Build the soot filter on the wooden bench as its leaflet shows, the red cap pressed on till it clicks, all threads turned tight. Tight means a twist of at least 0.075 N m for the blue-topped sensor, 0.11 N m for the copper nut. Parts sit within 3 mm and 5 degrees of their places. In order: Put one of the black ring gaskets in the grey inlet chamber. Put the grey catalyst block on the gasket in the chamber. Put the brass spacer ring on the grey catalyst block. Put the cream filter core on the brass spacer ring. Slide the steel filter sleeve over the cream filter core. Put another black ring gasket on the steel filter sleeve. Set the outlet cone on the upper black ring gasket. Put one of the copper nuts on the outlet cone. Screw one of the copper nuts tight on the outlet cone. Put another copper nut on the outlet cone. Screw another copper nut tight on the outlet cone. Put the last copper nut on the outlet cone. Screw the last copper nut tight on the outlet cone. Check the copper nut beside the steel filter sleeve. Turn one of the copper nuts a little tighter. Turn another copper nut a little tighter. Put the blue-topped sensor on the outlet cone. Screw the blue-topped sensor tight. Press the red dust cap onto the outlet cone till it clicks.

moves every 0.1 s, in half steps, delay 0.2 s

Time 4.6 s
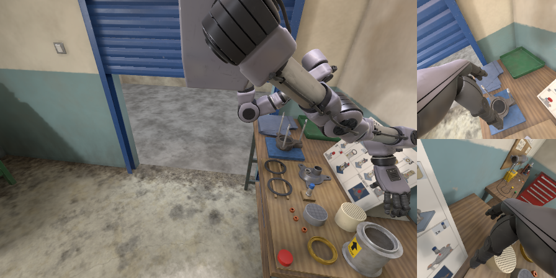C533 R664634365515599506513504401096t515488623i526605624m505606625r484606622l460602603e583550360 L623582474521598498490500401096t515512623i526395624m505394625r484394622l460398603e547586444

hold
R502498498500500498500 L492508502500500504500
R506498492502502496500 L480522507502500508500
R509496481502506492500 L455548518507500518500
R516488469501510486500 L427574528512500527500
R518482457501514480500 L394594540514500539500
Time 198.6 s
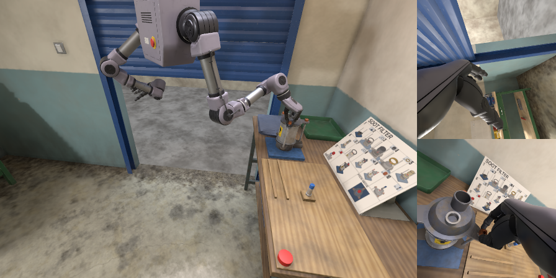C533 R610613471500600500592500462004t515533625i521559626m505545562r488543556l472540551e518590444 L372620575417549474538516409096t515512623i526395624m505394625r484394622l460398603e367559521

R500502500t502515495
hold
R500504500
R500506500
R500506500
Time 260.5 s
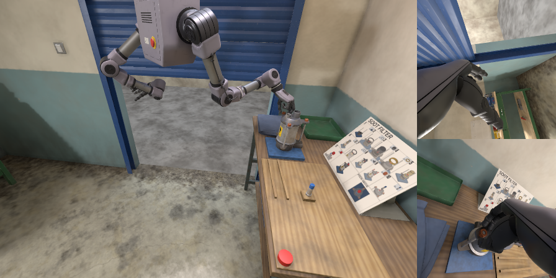C533 R615616508504600497587495452027t515526624i522568625m505568626r489540566l473538559e521584484 L372620575417549474538516409096t515512623i526395624m505394625r484394622l460398603e367559521

R481430465
R460450431501502502500
R442482401
R434502385501502502500
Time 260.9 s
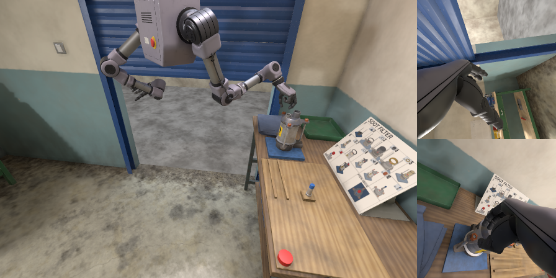C533 R613603504505600497587495452029t515525624i522569625m505569626r489540566l473538559e519585482 L372620575417549474538516409096t515512623i526395624m505394625r484394622l460398603e367559521

R429510379
R430510381501502502500
R432512379
R440514377499502503500
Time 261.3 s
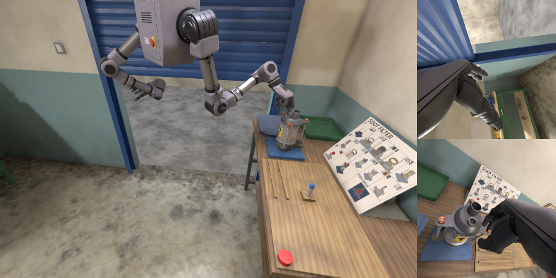C533 R599603480504600498587496451029t515525624i522569625m505569626r489540566l473538559e508593459 L372620575417549474538516409096t515512623i526395624m505394625r484394622l460398603e367559521

R453518372499502503500
R472524374499502503500
R492532379501502502500
R511538386501502502500
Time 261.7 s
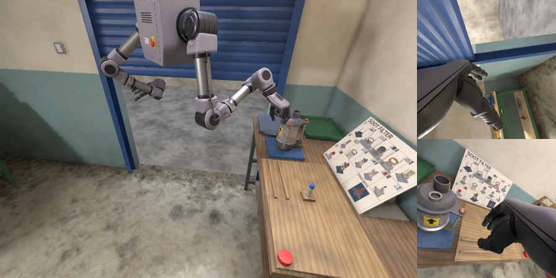C533 R589606458503600499586497450029t515525624i522569625m505569626r489540566l473538559e502591431 L372620575417549474538516409096t515512623i526395624m505394625r484394622l460398603e367559521

R532544388501502502500
R548548387501502502500
R556552387501502502500
R560552386501502502500
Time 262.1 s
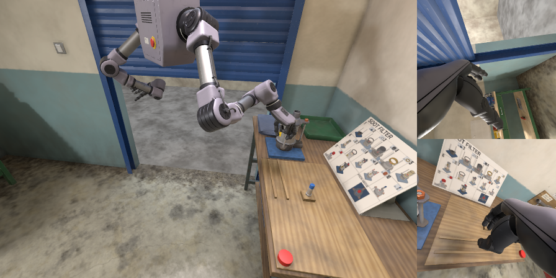C533 R591615431502600499586498448029t515525624i522569625m505569626r489540566l473538559e515553382 L372620575417549474538516409096t515512623i526395624m505394625r484394622l460398603e367559521

R560554386503502501500
R560552389503502501500
R558554387
R554552398500502500500
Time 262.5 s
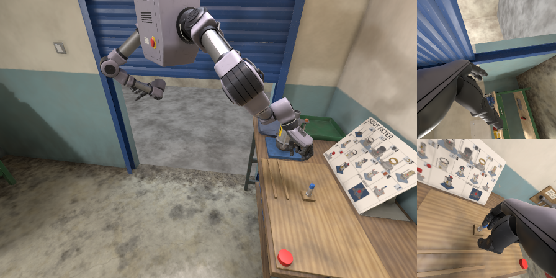C533 R603626408500600500585500447029t515525624i522569625m505569626r489540566l473538559e526536377 L372620575417549474538516409096t515512623i526395624m505394625r484394622l460398603e367559521

R533554431
R516552470
R503536493
hold
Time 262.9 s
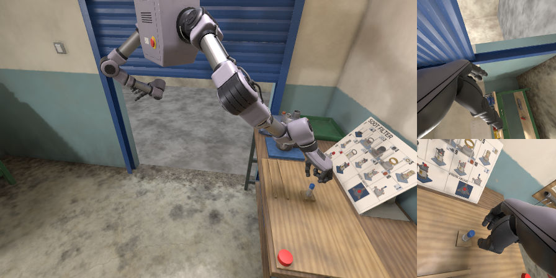C533 R613637390499600501584501446029t515525624i522569625m505569626r489540566l473538559e521551382 L372620575417549474538516409096t515512623i526395624m505394625r484394622l460398603e367559521

R501502502
hold
hold
hold
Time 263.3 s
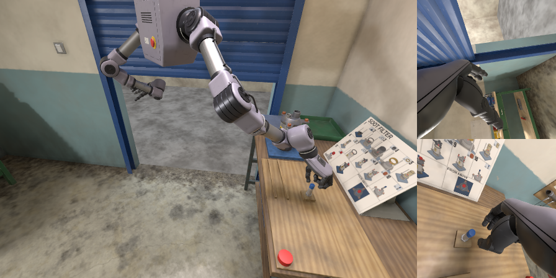C533 R613640389500600501584500446029t515525624i522569625m505569626r489540566l473538559e520554384 L372620575417549474538516409096t515512623i526395624m505394625r484394622l460398603e367559521

R501502502
R509516513
R516530523
R514538524
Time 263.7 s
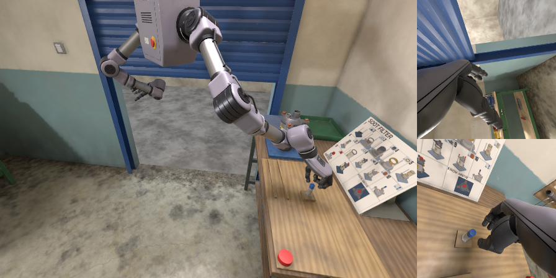C533 R613640390500600500584500446029t515525624i522569625m505569626r489540566l473538559e520556385 L372620575417549474538516409096t515512623i526395624m505394625r484394622l460398603e367559521

R507534514
R503534505
R501530502
R498518501
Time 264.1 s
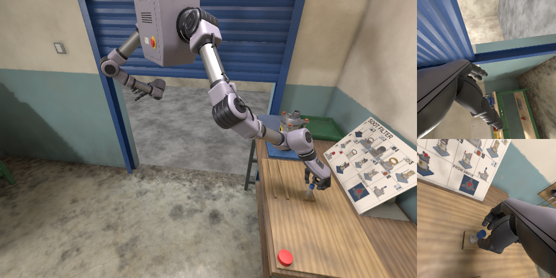C533 R615647394500600501584501446029t515525624i522569625m505569626r489540566l473538559e520565393 L372620575417549474538516409096t515512623i526395624m505394625r484394622l460398603e367559521

R500506500
hold
hold
Rt500501500i500498500m500498500
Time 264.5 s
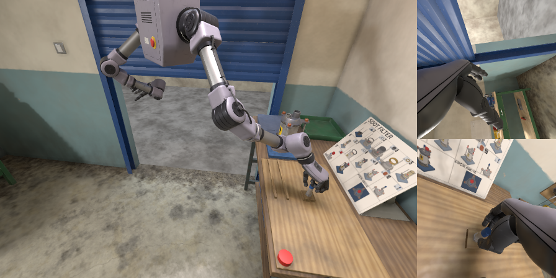C533 R616651394500600501584500446029t515525624i522569625m505569626r489540566l473538559e520569396 L372620575417549474538516409096t515512623i526395624m505394625r484394622l460398603e367559521

Rt500505500i499495500m500494500
Ri499495500
Rt500504500i499494500m500494500
Rt500504500i499494500m500494500
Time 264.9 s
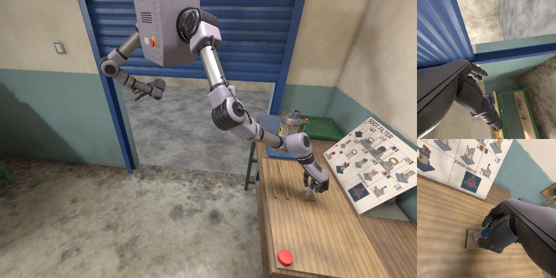C533 R616651394500600501584500446021t515528624i522565626m505564626r489540566l473538559e520569396 L372620575417549474538516409096t515512623i526395624m505394625r484394622l460398603e367559521

Ri499494500m500494500
Rt500504500i499494500m500494500
Rt500501500i500497500m500498499
Rt501508497i500496498m500496497r500500499
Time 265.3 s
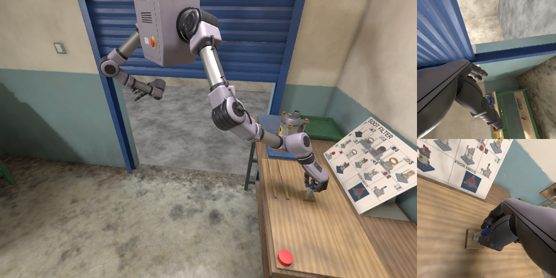C533 R616651394500600501584500446014t515530625i522559626m505559626r489540566l473538559e520569396 L372620575417549474538516409096t515512623i526395624m505394625r484394622l460398603e367559521

Rt502516495i499493497m500493496r500500497l500500498
Rt502522492i499491496m500491495
Rt502520493m500491496r500500497l500500497
Ri499490497m500490496r500500497
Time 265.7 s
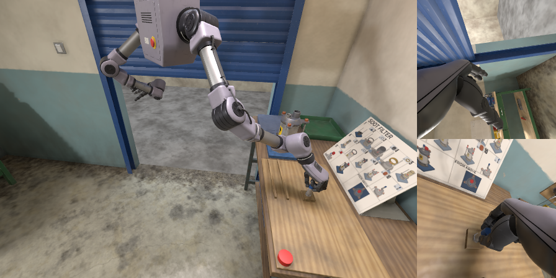C533 R616651394500600501584500446011t515532624i521558625m505558625r489540564l473538558e520569396 L372620575417549474538516409096t515512623i526395624m505394625r484394622l460398603e367559521

Rt502519494i499490496l500500498
Rr500500497l500500498
R500496500
R501470502r500501497l500501498
